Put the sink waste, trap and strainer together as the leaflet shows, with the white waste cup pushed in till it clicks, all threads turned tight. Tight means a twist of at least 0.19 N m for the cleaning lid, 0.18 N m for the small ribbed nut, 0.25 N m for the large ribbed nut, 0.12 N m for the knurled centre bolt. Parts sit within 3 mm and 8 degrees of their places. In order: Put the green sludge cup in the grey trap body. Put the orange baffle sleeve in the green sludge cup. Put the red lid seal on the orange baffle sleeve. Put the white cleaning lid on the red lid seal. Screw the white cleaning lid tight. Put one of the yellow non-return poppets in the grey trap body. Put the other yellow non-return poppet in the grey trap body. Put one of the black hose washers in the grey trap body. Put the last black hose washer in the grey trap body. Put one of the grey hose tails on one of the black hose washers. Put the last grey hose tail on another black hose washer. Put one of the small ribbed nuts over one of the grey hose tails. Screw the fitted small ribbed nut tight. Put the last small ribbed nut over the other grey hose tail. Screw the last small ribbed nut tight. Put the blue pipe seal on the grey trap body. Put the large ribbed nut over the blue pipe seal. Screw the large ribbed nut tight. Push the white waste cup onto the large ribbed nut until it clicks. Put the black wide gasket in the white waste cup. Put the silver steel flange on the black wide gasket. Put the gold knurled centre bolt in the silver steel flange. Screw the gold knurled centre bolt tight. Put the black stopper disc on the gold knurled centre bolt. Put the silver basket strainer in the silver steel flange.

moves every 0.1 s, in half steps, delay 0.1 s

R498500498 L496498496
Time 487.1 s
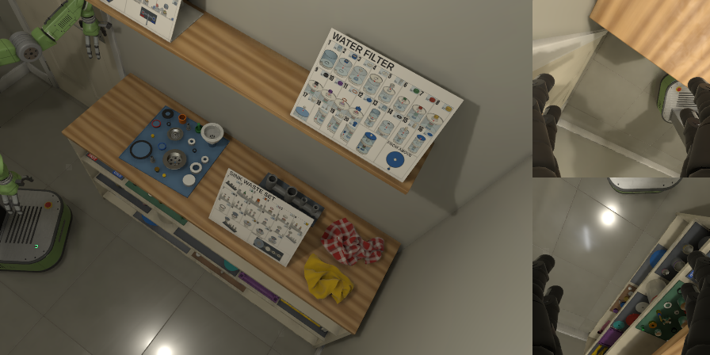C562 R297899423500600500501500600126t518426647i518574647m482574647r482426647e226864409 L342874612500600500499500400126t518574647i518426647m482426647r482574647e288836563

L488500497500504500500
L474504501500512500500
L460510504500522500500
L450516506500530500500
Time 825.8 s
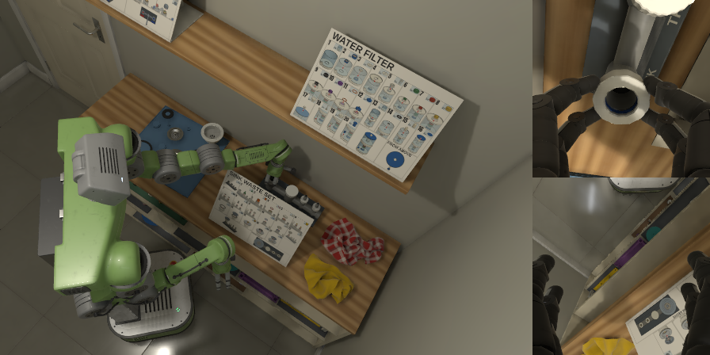C562 R503893353501600500479500598126t518426647i518574647m482574647r482426647e436859325 L558919470499600500470500405040t519528646i518472646m482473646r482528646e486842445

Lt500492498i500513497m500513497r500487497
L498496499501496498500t500499500i500501500m500501500r500499500
L498496499501488498500t500501500i500499500m500499500r500501500
L498498499500474500500t500501500i500498500m500498500r500501500
L498498499500452500500t500501500i500498500m500498500r500501500
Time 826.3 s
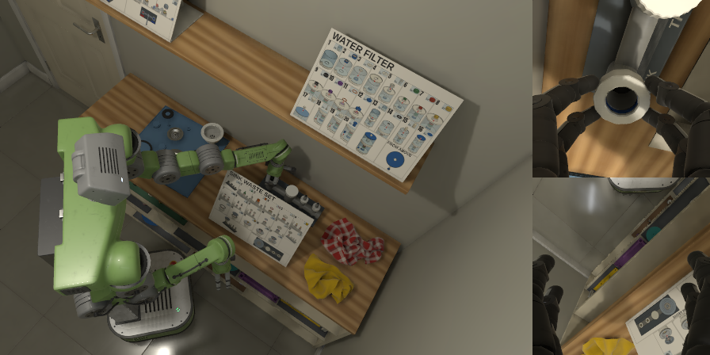C562 R503893353501600500479500598126t518426647i518574647m482574647r482426647e436859325 L558919470500600500479500402045t519531646i518470646m482470647r482530647e486843445

L498498499500432500500t500502500i500497500m500498500r500502500
L496498499500414500500t500505500i500495500m500495500r500505500
L496498499500400500500t499505500r500505500
L497500497500394500500t499503500
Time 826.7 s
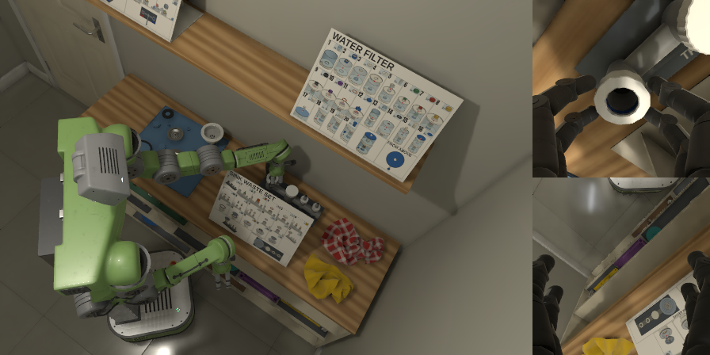C562 R503893353501600500479500598126t518426647i518574647m482574647r482426647e436859325 L558919470500600500538500408053t519535646i518466646m482466647r482534647e485845445

L499498498500394500500r500502500
L497498497500394500500r500501500
L496498499500394500500r500499500
L496500499500394500500
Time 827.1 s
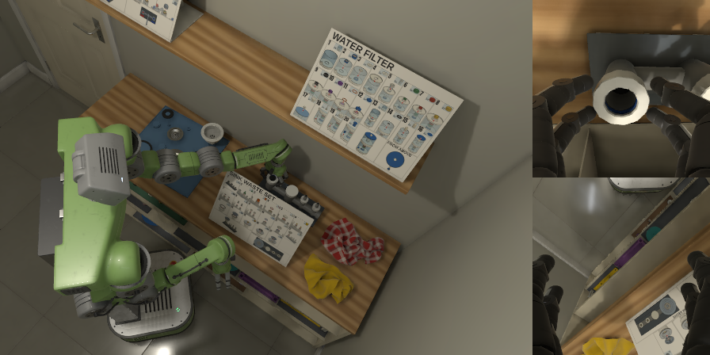C562 R503893353501600500479500598126t518426647i518574647m482574647r482426647e436859325 L558919470500600499592500462055t518536646i518465646m482465647r482536647e485848445

L498498499502394501500
L498498499502394501500
L497498497500394500500
L497498497501394498500
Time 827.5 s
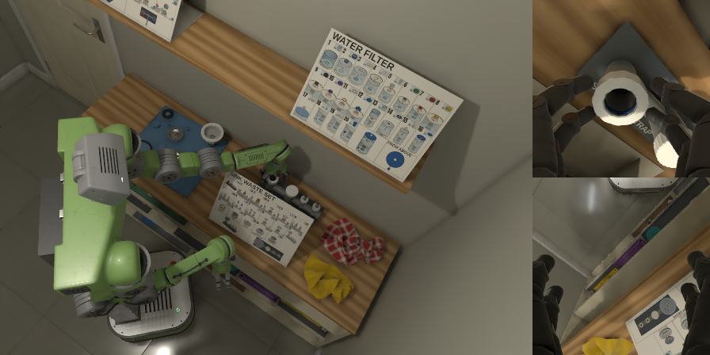C562 R503893353501600500479500598126t518426647i518574647m482574647r482426647e436859325 L558919470500600500592500539055t518536646i518465646m482465647r482535647e485849445

L496498499501394498500
L496498499500394500500
L496498499500394500500
L498498499500394500500
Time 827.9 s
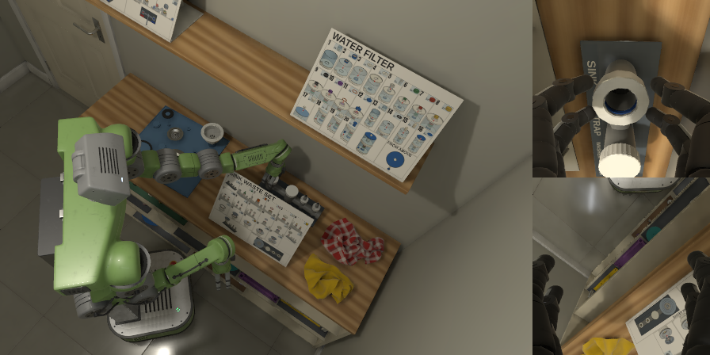C562 R503893353501600500479500598126t518426647i518574647m482574647r482426647e436859325 L558919470500600500538500592055t518536646i518465646m482465647r482535647e485851445

L498498499500394500500
L498496499500394500500
L497498497500394500500
L497498497500394500500
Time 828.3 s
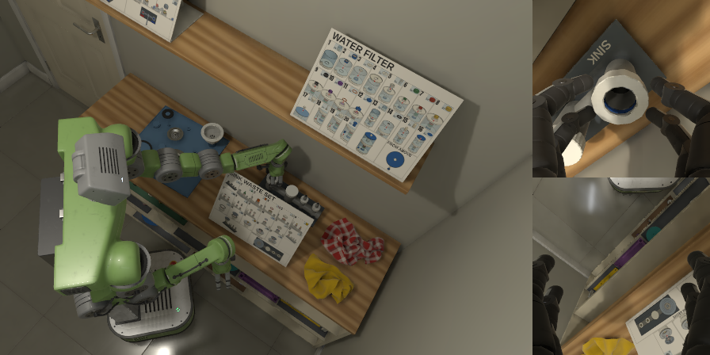C562 R503893353501600500479500598126t518426647i518574647m482574647r482426647e436859325 L558919470500600500462500592055t518536646i518465646m482465647r482535647e485852445

L498496499501394498500
L498498499501394498500
L496498499500402500500
L496498499500438500500
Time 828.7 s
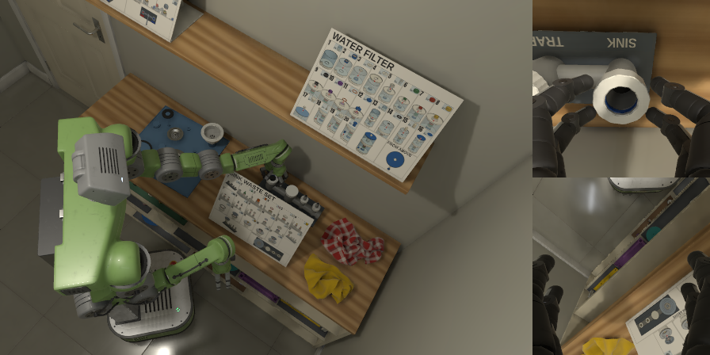C562 R503893353501600500479500598126t518426647i518574647m482574647r482426647e436859325 L558919470500600500408500540055t518536646i518465646m482465647r482535647e485852445

hold
hold
L498498499500500500500
hold
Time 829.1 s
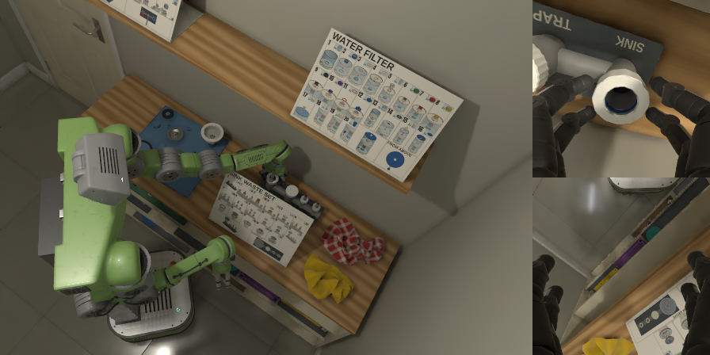C562 R503893353501600500479500598126t518426647i518574647m482574647r482426647e436859325 L558919470500600500405500531055t518536646i518465646m482465647r482535647e485852445

hold
hold
hold
L497496497
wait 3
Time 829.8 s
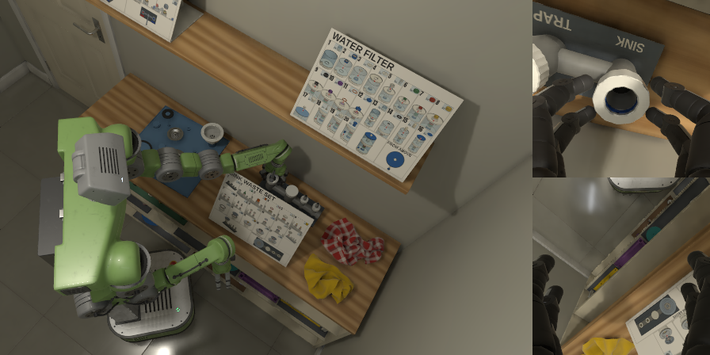C562 R503893353501600500479500598126t518426647i518574647m482574647r482426647e436859325 L558919470500600500405500530055t518536646i518465646m482465647r482535647e485852445

L496498499500502500500t500495500i500504500m500505500r500495500
L498496499500506500500
L498496499500518500500t500495500i500504500m500505500r500495500
L496498499500534500500t500495500i500504500m500505500r500495500
L496498499500556500500t501500500i500504500
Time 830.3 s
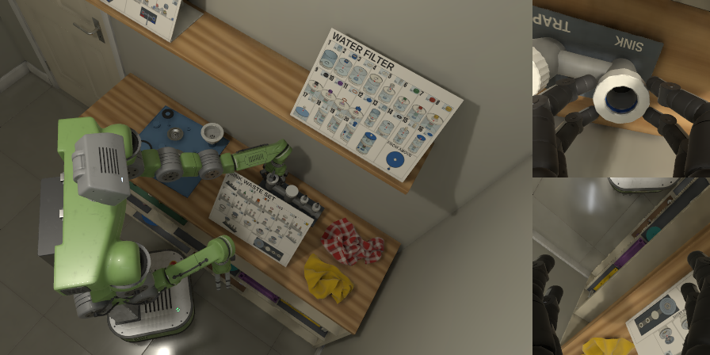C562 R503893353501600500479500598126t518426647i518574647m482574647r482426647e436859325 L558919470500600500407500536048t518532647i518468646m482469647r482531647e485852445

L496498499500576500500t500499500i500501500m500502500r500498500
L497500497500590500500t500492498i500513498m500513497r500487497
L497500497500596500500t500482495i500524493m500525492r500476492
L496498499500600500500t500478492i500532488m500532487r500468487
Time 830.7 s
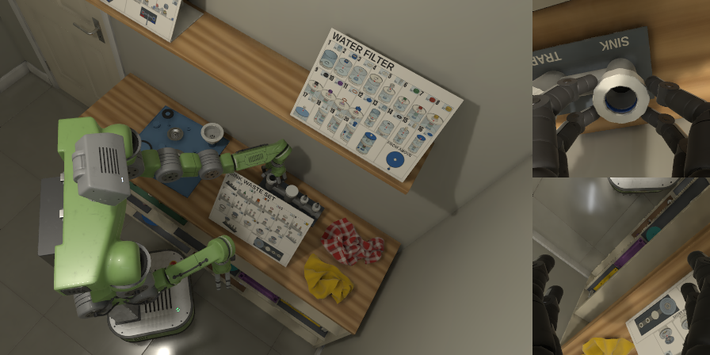C562 R503893353501600500479500598126t518426647i518574647m482574647r482426647e436859325 L558919470500600500445500583043t519529646i518470646m482472647r482529647e485852445

L496498499500600500500i500530489m500531488r500469488
L496498499500600500500t499480493
L496496499500600500500r500471489
L496496499500600500500
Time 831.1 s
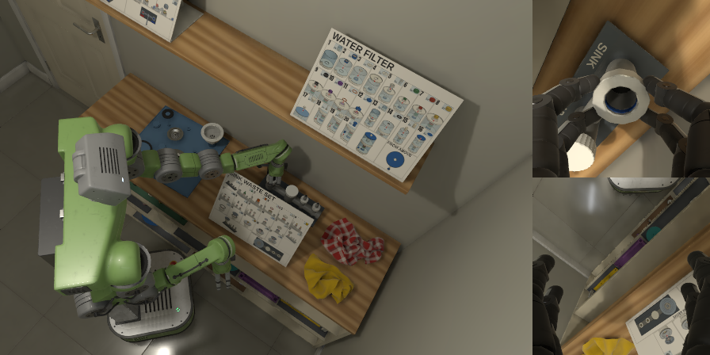C562 R503893353501600500479500598126t518426647i518574647m482574647r482426647e436859325 L558919470500600500515500599040t519528646i518471646m482473646r482527646e485851445

L496498499500602500500m500530489
L496498499500602500500
L496496499500600500500
L496496499500600500500
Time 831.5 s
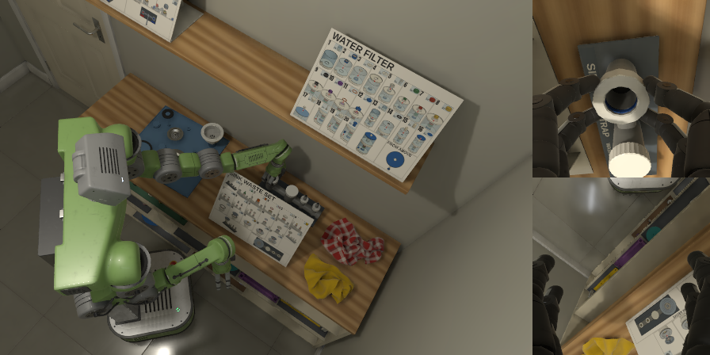C562 R503893353501600500479500598126t518426647i518574647m482574647r482426647e436859325 L558919470500600500572500569040t519528646i518472646m482473646r482527646e485850445

L496498499500598500500
L496496501501584498500
L496496501501568498500
L498496501500550500500
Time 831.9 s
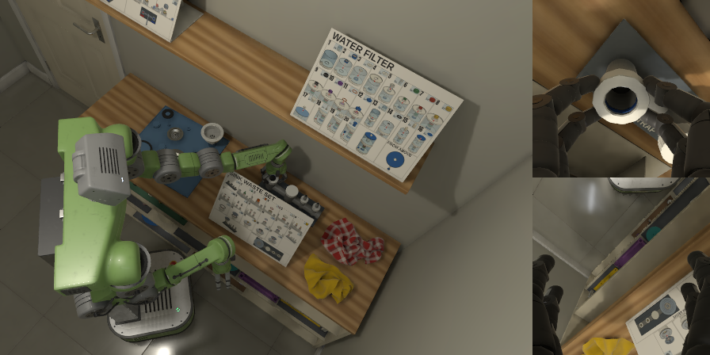C562 R503893353501600500479500598126t518426647i518574647m482574647r482426647e436859325 L558919470500600500600500501040t519528646i518472646m482473646r482527646e485849445

L498496499500536500500
L498496501500528500500
L498496501500528500500
L498496501500528500500
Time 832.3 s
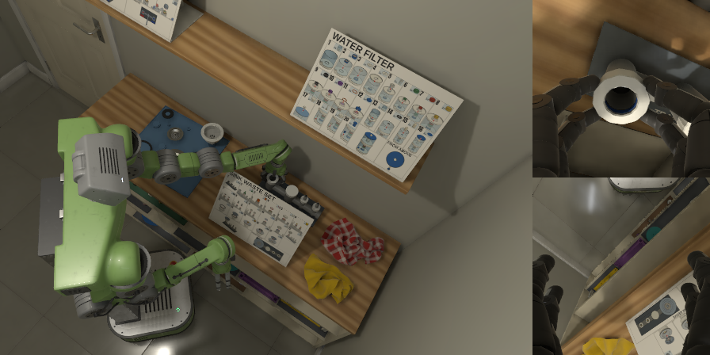C562 R503893353501600500479500598126t518426647i518574647m482574647r482426647e436859325 L558919470500600500597500477040t519528646i518472646m482473646r482527646e485848445

L498496501501528498500
L498496501501528498500
L498496501500528500500
L498496499500528500500
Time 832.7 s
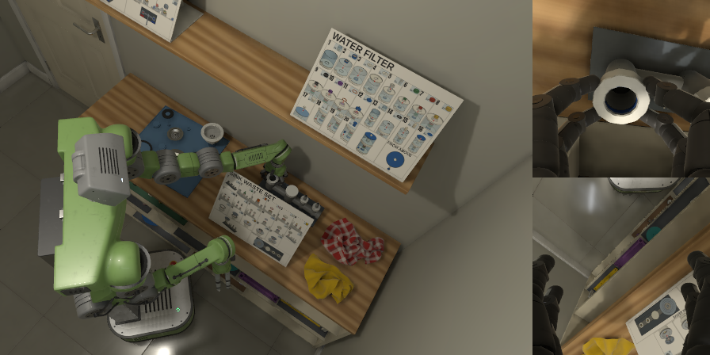C562 R503893353501600500479500598126t518426647i518574647m482574647r482426647e436859325 L558919470500600500589500455040t519528646i518472646m482473646r482527646e485847445

L498496499500528500500
L498496501500528500500
L498496501500528500500
L498496499500528500500
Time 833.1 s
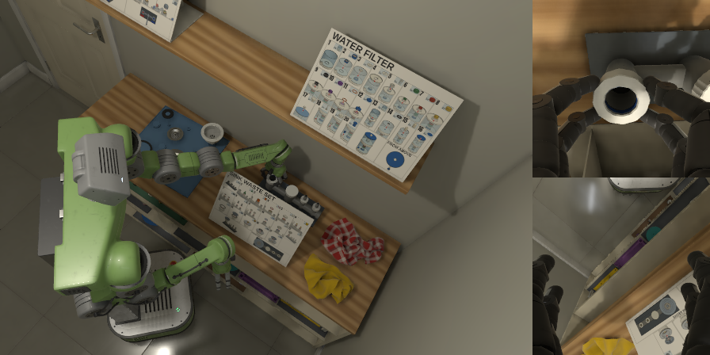C562 R503893353501600500479500598126t518426647i518574647m482574647r482426647e436859325 L558919470500600499578500437040t519528646i518472646m482473646r482527646e485847445

L498496499501528498500
L498496499501528498500
L498496501500528500500
L498496499500522500500
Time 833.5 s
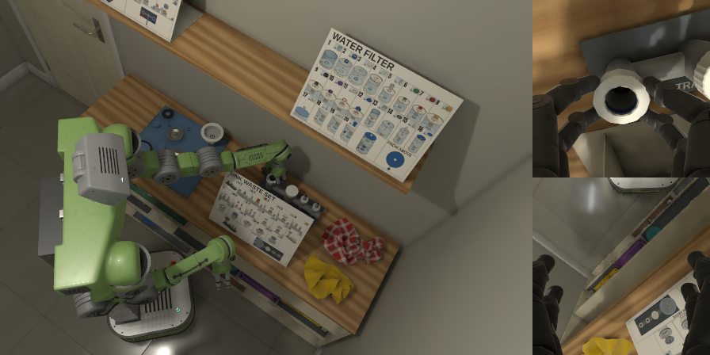C562 R503893353501600500479500598126t518426647i518574647m482574647r482426647e436859325 L558919470500600500565500424040t519528646i518472646m482473646r482527646e485847445

L498496499500514500500
L498496499500512500500
L498496499500512500500
L498496499500512500500
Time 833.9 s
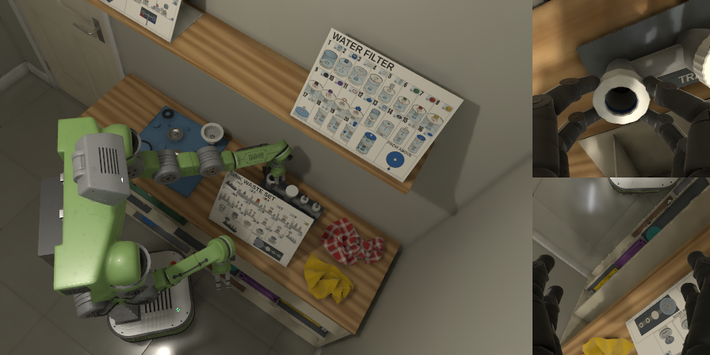C562 R503893353501600500479500598126t518426647i518574647m482574647r482426647e436859325 L558919470500600500555500417040t519528646i518471646m482473646r482527646e485846445

L496498499500500500500
hold
hold
hold
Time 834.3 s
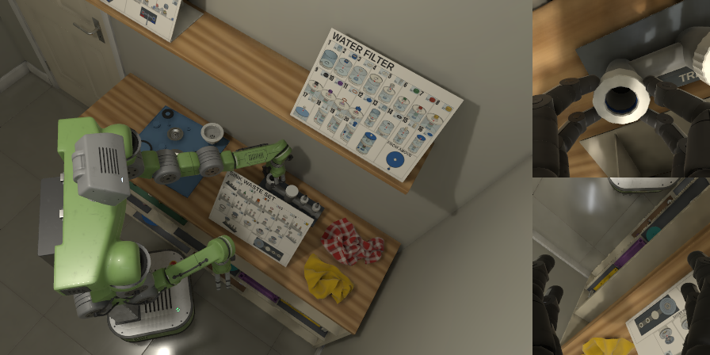C562 R503893353501600500479500598126t518426647i518574647m482574647r482426647e436859325 L558919470500600500555500416040t519528646i518472646m482473646r482527646e485846445

hold
L498498499500500500500t499483495i500526491m500526491r500475492
L498496499500498500500t500493498i500511497m500511497r500489497
L496490499t500501500i500500501m500500501r500500501
L496484499500502500500t500501500i500499500m500499500r500501500
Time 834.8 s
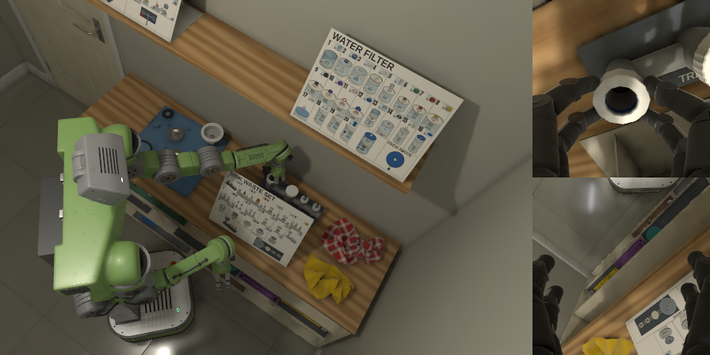C562 R503893353501600500479500598126t518426647i518574647m482574647r482426647e436859325 L558919470500600499556500417043t519529646i518471646m482472647r482528646e485846445

L494474500500500500500t500501500i500498500m500498500r500501500
L486466506t500501500i500498499m500498499r500501499
L468468518500494500500t500504500i500496500m500496500r500504500
L452470530500490500500t499510500i500490500m500489500r500511500
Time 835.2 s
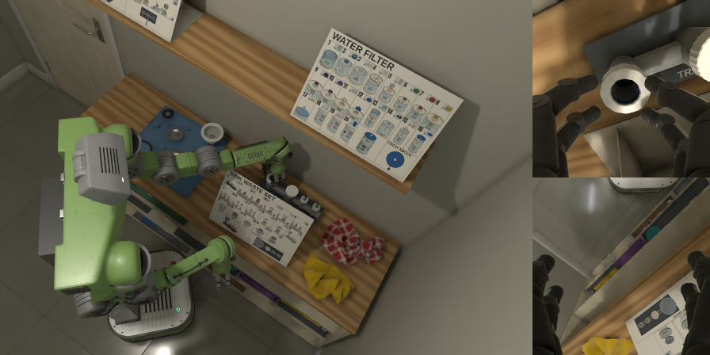C562 R503893353501600500479500598126t518426647i518574647m482574647r482426647e436859325 L555913472500600500557500418047t519531646i518468646m482469646r482531646e482847446

L436474545500488500500t499515500i500485500m500485500r500515500
L425478556499488502500t499518500i500482500m500481500r500518500
L417482560499486502500t500519500i500481500m500481500r500519500
L415482562499484502500t500519500i500481500m500481500r500520500
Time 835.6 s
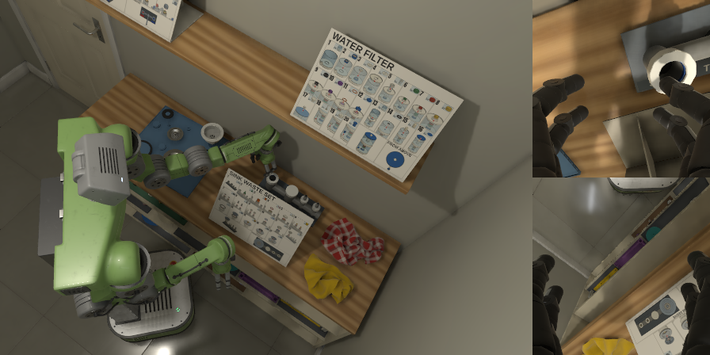C562 R503893353500600500479500598126t518426647i518574647m482574647r482426647e436859325 L540908483501600500564499423085t518551646i518450647m482450647r482549647e471852449

L415486562499484502500t500517501i500481500m500481500r500519500
L414488564501484502500t500512501
L414490564501484502500t500506500
L415490562499484504500r500502500
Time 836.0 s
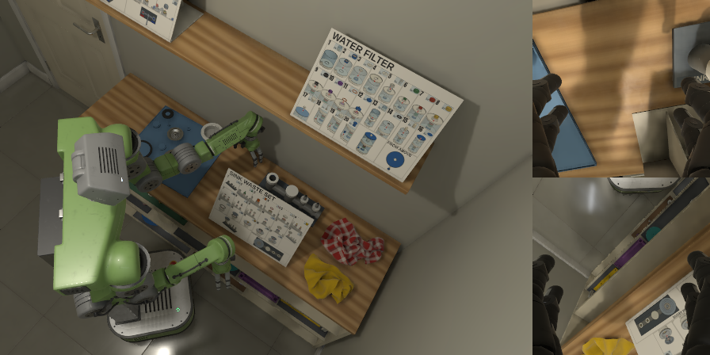C562 R503893353500600500479500598126t518426647i518574647m482574647r482426647e436859325 L525905495501600500572499430120t518568647i518432647m482432647r482568647e462854451

L415494562499484502500r500501500
L414498564499484502500
L414502564499482502500
L415504562499484502500
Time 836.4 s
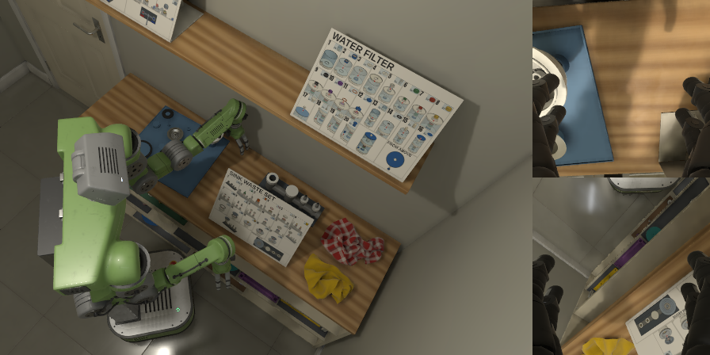C562 R503893353500600500479500598126t518426647i518574647m482574647r482426647e436859325 L505905510501600500581499441122t518569647i518431647m482431647r482569647e451855457

L418506558501484502500
L425508554501486502500
L438510543502488501500
L452514532500490500500
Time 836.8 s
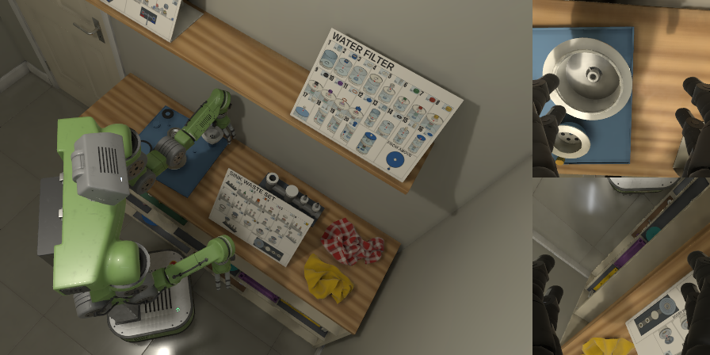C562 R503893354501600500479500598126t518426647i518574647m482574647r482426647e436859325 L489907522500600500586500450122t518569647i518431647m482431647r482569647e444856461

L465512522500492500500
L477506515
L488502507502498501500
hold
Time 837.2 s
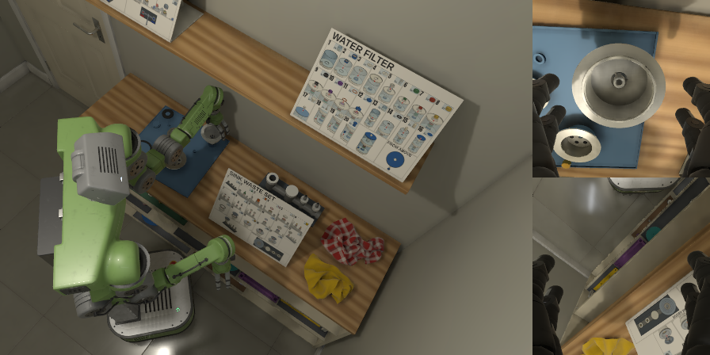C562 R503893354501600500479500598126t518426647i518574647m482574647r482426647e437859325 L484909526500600500588500453122t518569647i518431647m482431647r482569647e442857462

hold
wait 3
L501498496
hold
hold
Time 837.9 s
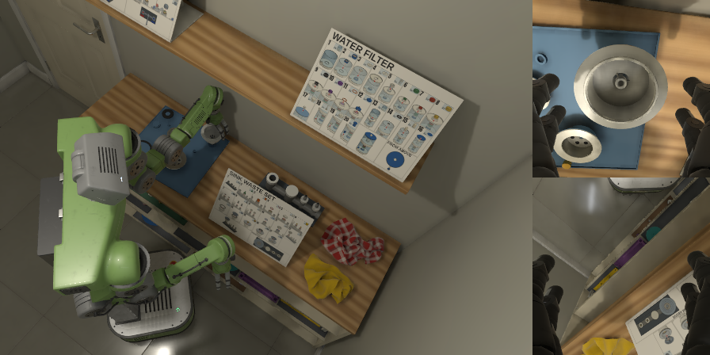C562 R503893354501600500479500598126t518426647i518574647m482574647r482426647e437859325 L484909526500600500588500453122t518569647i518431647m482431647r482569647e442857462

hold
L495506496
L493518496
L495534496
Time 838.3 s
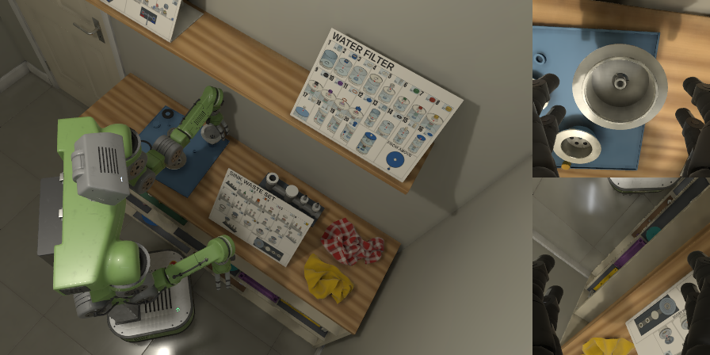C562 R503893353501600500479500598126t518426647i518574647m482574647r482426647e437859325 L484911526500600500588500453122t518569647i518431647m482431647r482569647e442859462

L497542497
L499540498
L499530498
L499518498
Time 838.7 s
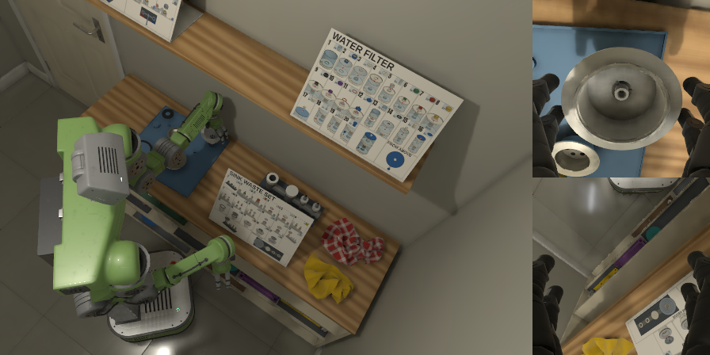C562 R503893354501600500479500598126t518426647i518574647m482574647r482426647e437859325 L484919526500600500588500453122t518569647i518431647m482431647r482569647e442861461

L499510498
hold
hold
hold
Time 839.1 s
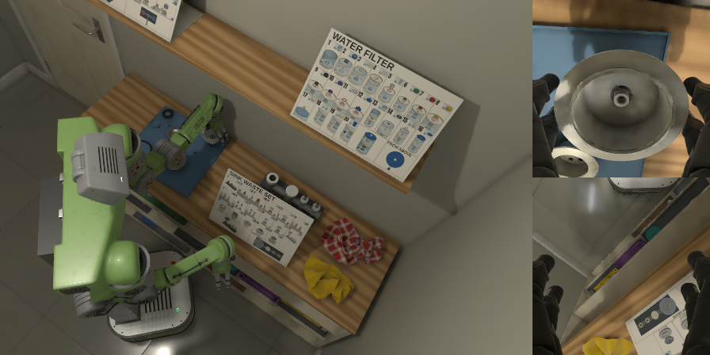C562 R503893353501600500479500598126t518426647i518574647m482574647r482426647e436859325 L484921526500600500588500453122t518569647i518431647m482431647r482569647e442863461

L499498498
Lt500497500i500503500m500502500r500497500
Lt500491500i500509500m500508500r500492500
Lt500488500i500512500m500511500r500488500
Lt500490500i500512500m500511500r500489500
Lt500494500i500511500m500511500r500489500
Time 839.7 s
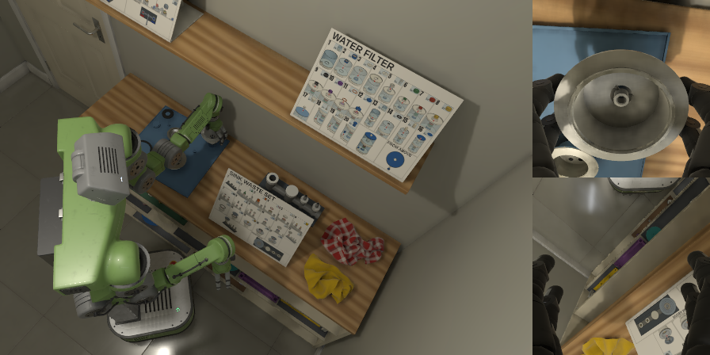C562 R503893354501600500479500598126t518426647i518574647m482574647r482426647e437859325 L484921526500600500588500453102t518559647i518441647m482440647r482560647e442863461

Lt500496500i500512500m500511500r500489500
Lt500496500i500512500m500511500r500489500
Lt500502500i500501500m500500499r500499500
Lt500497501i500509500m500509500r500491500
Lt500488502i500520500m500519500r500480500
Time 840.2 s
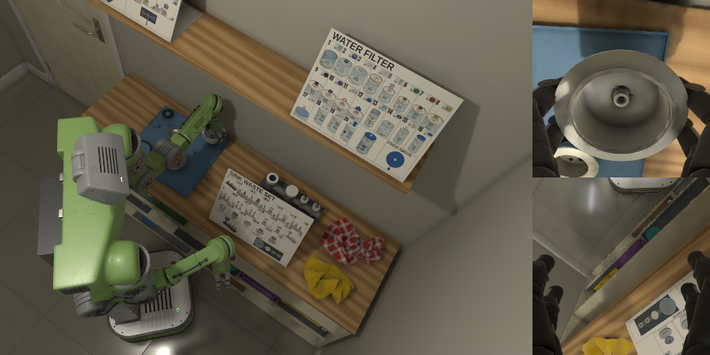C562 R503893354501600500479500598126t518426647i518574647m482574647r482426647e437859325 L484921526500600500588500453091t518557647i518450646m482449646r482551647e442863461

Lt500480501i500528498m500527499r500473498
hold
Lt500483500i500524498m500523499r500478499
Lm500523499
hold
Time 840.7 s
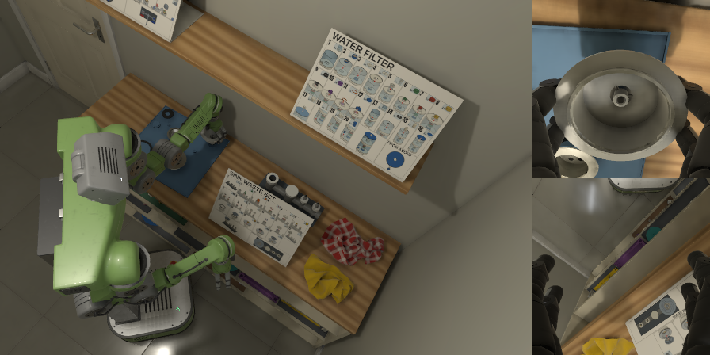C562 R503893354501600500479500598126t518426647i518574647m482574647r482426647e437859325 L484921526500600500588500453085t519554647i518454646m482453646r482546646e442863461

L499496498
L499490498
L499480498
L499468498
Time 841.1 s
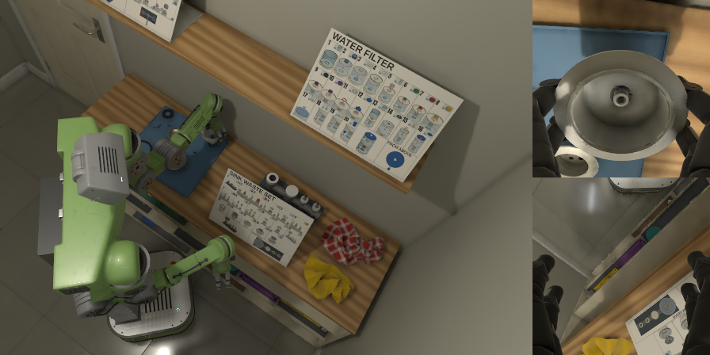C562 R503893354501600500479500598126t518426647i518574647m482574647r482426647e437859325 L484919526500600500588500453085t519554647i518454646m482453646r482546646e442862461

L499462498
L499466498
L499474498
L499486498
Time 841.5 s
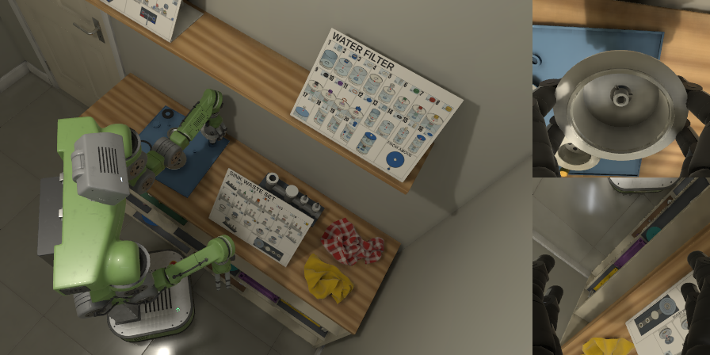C562 R503893353501600500479500598126t518426647i518574647m482574647r482426647e436859325 L484913526500600500588500453085t519554647i518454646m482453646r482546646e442860461

hold
hold
L506494493
L514490487
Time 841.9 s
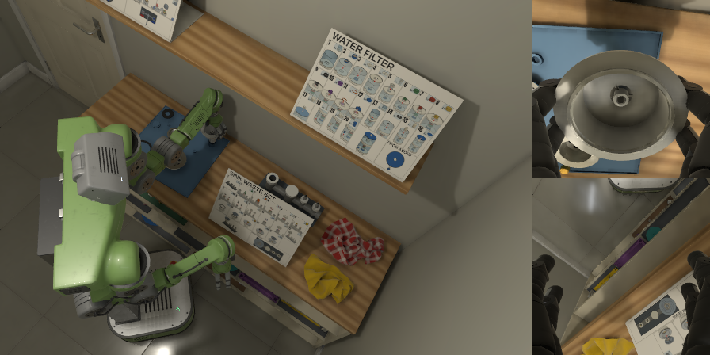C562 R503893354501600500479500598126t518426647i518574647m482574647r482426647e437859325 L484912525500600500588500453085t519554647i518454646m482453646r482546646e442859461

L525486476
L536482466
L553474457499498502500
L566468450
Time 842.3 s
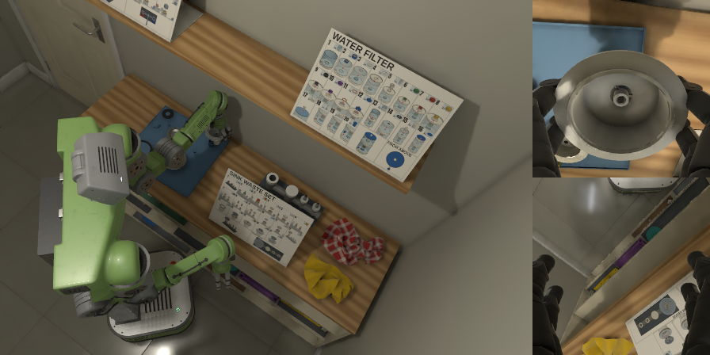C562 R503893354501600500479500598126t518426647i518574647m482574647r482426647e436859325 L490910520500600500589500453085t519554647i518454646m482453646r482546646e444859460

L576464442
L580464437
L583462433
L583464433
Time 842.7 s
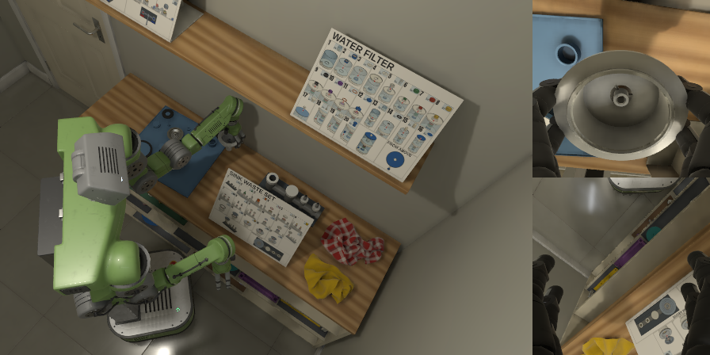C562 R503893354501600500479500598126t518426647i518574647m482574647r482426647e437859325 L507903508499600500589501454085t519554647i518454646m482453646r482546646e451855456

L584466434
L584468436
L584470434498498499500t499485501i501523499m501523499r501479499
L584472434
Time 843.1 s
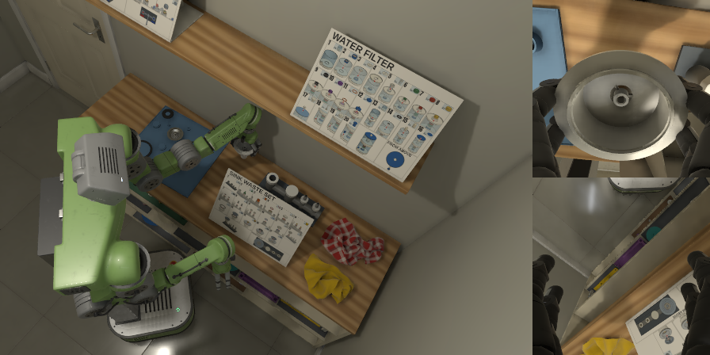C562 R503893353501600500479500598126t518426647i518574647m482574647r482426647e436859325 L528895493498600499589501455085t519554647i518454646m482453646r482546646e465849452

L585480432i501523499m501523499r501479499
L585486432i501523499m501523499r501479499
L580496435i501523499m501523499r501479499
L574502441501500498500i501523499m501523499r501479499
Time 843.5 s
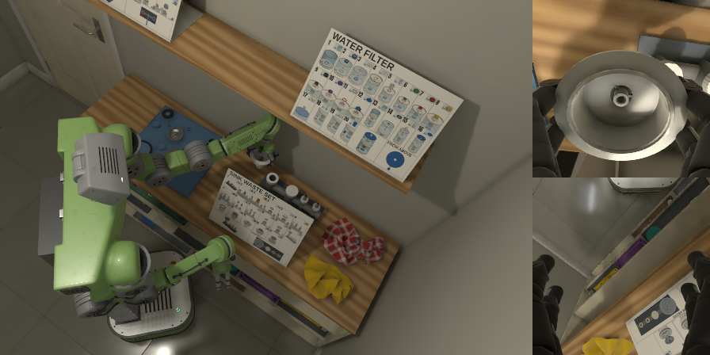C562 R503893353501600500479500598126t518426647i518574647m482574647r482426647e436859325 L546893479498600499589501455085t519555647i518454646m482453646r482546646e478843449

L561508452i501523499m501523499r501479499
L547508463501498498500i501523499m501523499r501479499
L530508475i501523499m501523499r501479499
L514508485i502523499m502523499r502479499
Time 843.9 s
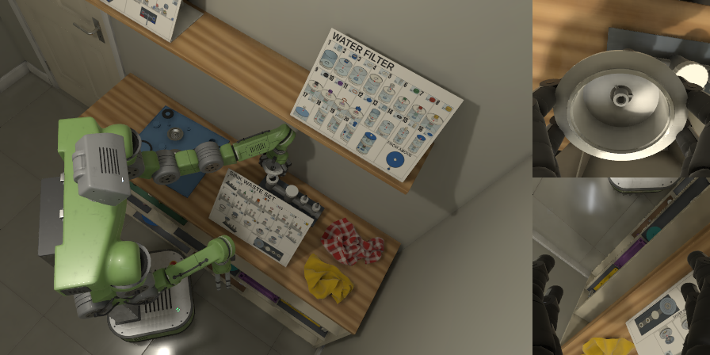C562 R503893353501600500479500598126t518426647i518574647m482574647r482426647e436859325 L557895471497600499590502456085t519555647i518454646m482453646r482546646e485840446

L504506495i502523499m502523499r502479499
Li502523499m502523499r502479499
Li502523499m502523499r502479499
Li502523499m502523499r502479499
